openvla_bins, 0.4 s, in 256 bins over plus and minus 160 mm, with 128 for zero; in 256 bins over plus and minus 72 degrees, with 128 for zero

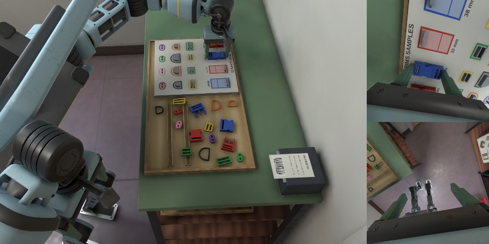R -184 159 620, 2 57 82, -27 79 -54, 110. L 130 -264 1240, 0 57 82, -100 3 -3, 66. Base. Camera 907, -2 -57 -82

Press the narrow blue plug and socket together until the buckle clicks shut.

128 128 128 128 128 128 255 122 121 117 129 133 124 61 128 128 128
